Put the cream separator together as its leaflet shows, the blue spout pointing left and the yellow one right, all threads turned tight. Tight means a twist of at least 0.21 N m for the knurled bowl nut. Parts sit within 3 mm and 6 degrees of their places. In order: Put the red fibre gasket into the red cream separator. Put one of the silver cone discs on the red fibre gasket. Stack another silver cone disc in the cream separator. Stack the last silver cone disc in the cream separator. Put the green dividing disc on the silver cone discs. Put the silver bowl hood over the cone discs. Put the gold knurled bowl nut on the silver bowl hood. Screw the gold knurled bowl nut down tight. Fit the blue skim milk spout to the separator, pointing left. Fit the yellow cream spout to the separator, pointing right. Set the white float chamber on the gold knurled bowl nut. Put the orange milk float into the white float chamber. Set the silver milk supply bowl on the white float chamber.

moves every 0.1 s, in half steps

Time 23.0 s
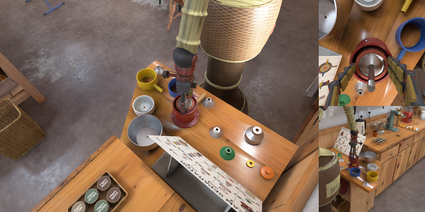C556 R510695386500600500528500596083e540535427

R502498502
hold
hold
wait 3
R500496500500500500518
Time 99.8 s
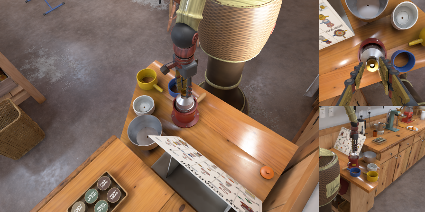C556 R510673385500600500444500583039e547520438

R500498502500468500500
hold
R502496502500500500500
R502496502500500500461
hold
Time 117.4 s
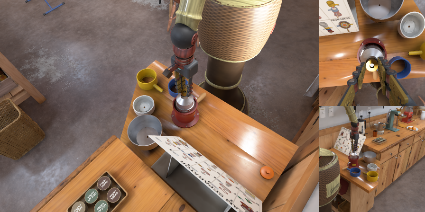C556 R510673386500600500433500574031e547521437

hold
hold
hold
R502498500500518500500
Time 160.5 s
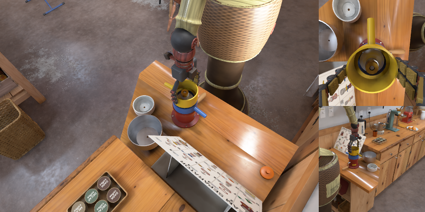C556 R509677386500600500567500575111e546524436

R500506502
R500506502
R500506502
R500506500
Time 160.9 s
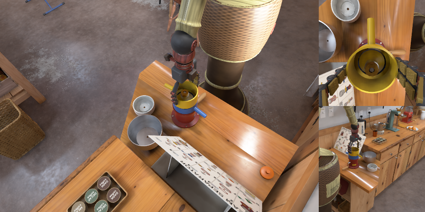C556 R509679386500600500567500575111e545525435

R502506500
R502504502
R502496502
hold
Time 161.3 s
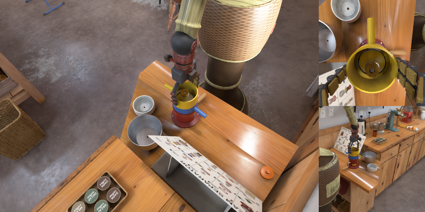C556 R509680386500600500567500575111e545526435

hold
hold
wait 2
R500498502500500500521
hold
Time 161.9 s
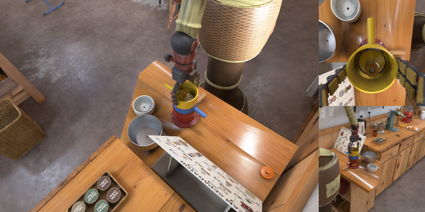C556 R509680386500600500567500575111e545526435

R502498502
hold
R502496502
hold
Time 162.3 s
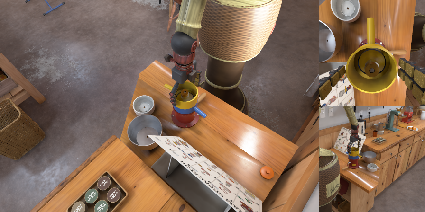C556 R509680386500600500567500575131e545526435

R500494502
R496476504
R488456506
R460448515
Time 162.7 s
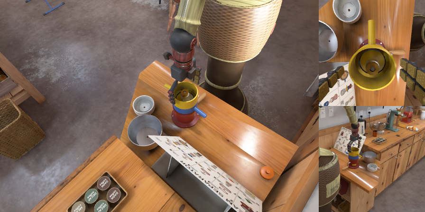C556 R508676386500600500567500575132e545523437

R430458527
R408476531
R400492533
R402510533
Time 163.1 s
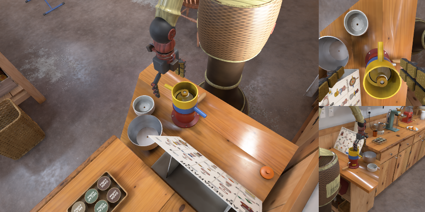C556 R491670392501600500567500575132e537523442

R406520533
R412534531
R418546529
R426560527
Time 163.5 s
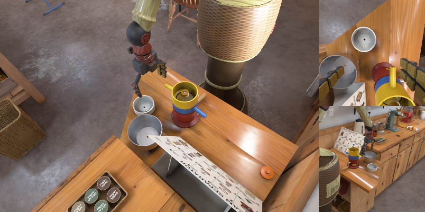C556 R471678398501600500567499575132e525532444

R434570523
R448584519
R462590515
R478586510
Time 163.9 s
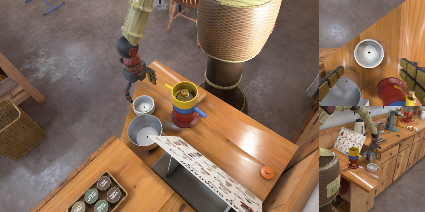C556 R459695402502600501567499575132e515547443

R490574506
R498554504
R502536502
R502516500
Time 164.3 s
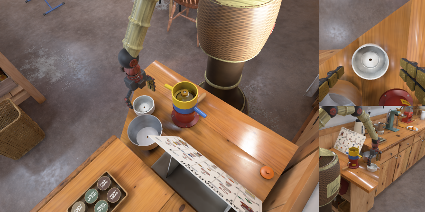C556 R457707402501600500567499575132e511558442

R504506500
hold
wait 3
R504496500
hold
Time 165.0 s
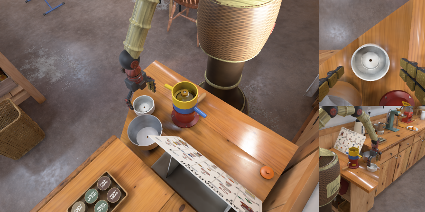C556 R457709402500600500567500575132e511558442

R504494500
hold
hold
R504498502
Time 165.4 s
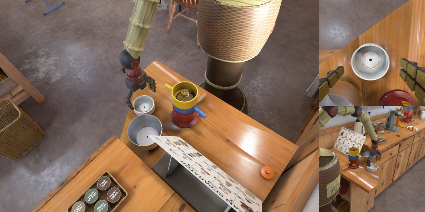C556 R457708402500600500567500575132e511558441

R502506500
R502526496
R502542494
R502546496
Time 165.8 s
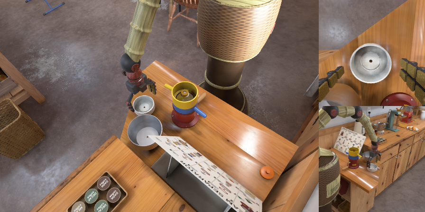C556 R457714402501600501567499575132e510563440

R500538498
R502526500
R504514502
hold
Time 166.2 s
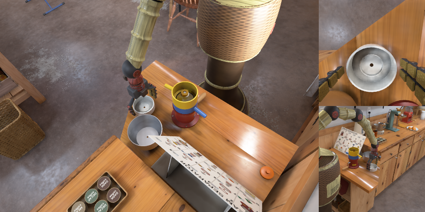C556 R457721401500600500567499575132e509569439

hold
hold
hold
R502496500500500500472
hold
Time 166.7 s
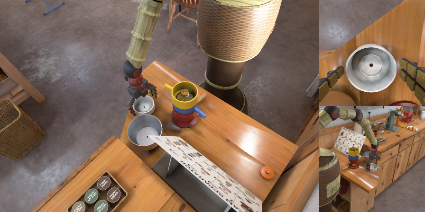C556 R457721401500600500567500575132e509569439

hold
hold
hold
hold
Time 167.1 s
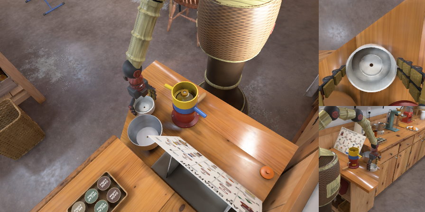C556 R457721401500600500567500575116e509569439

hold
hold
hold
hold
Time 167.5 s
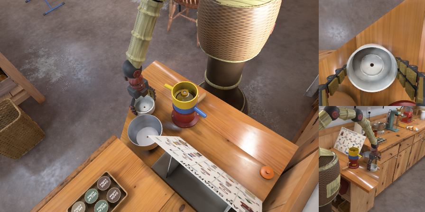C556 R457721401500600500567500575111e509569439

R502486502500500500504
R502462500
R504430500
R508402498
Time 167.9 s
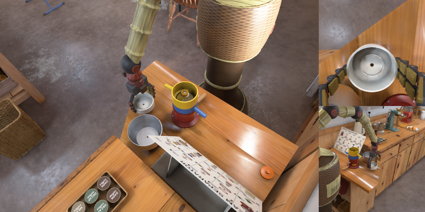C556 R457711401500600500567500575111e510563440

R514390498500500500500
R520386494
R528388492
R536390490
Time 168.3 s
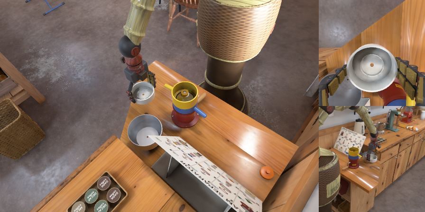C556 R462688400499600499567501574111e517544443

R546396487
R558402483
R570410479
R580418475
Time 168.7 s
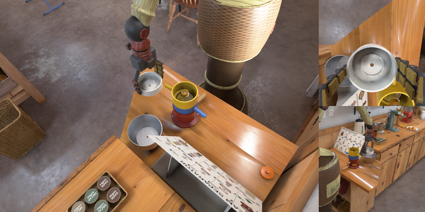C556 R474669396499600500567501574111e528527445

R590430473
R596444471
R602462471
R608478469
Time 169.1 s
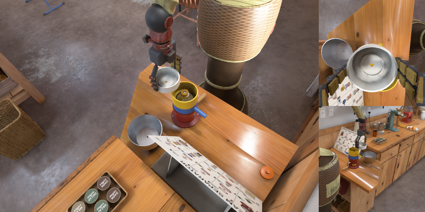C556 R494660390499600500567501574111e541516445

R604496471
R586514475
R560526483
R530530494
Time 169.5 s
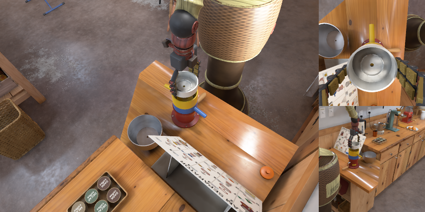C556 R510663385499600500567500574111e549515442

R508526500
hold
hold
hold
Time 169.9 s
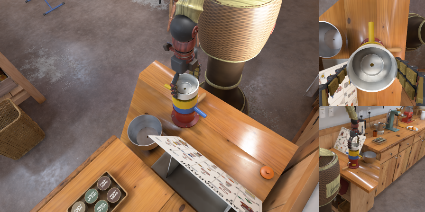C556 R510666385500600500567500575111e549517440

hold
hold
hold
R500498502
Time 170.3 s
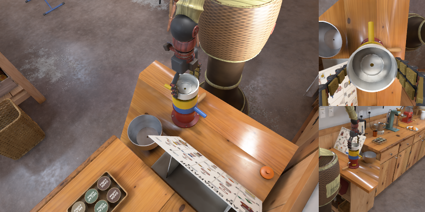C556 R510666385500600500567500575111e549517440

hold
hold
R500496502
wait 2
R500500502
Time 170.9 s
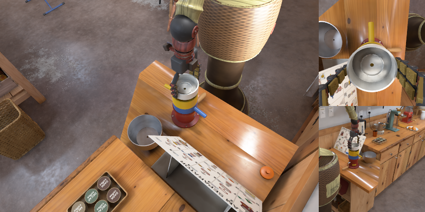C556 R510666385500600500567500575111e549517440

R500504502
R502508502
R502508502
R500506502
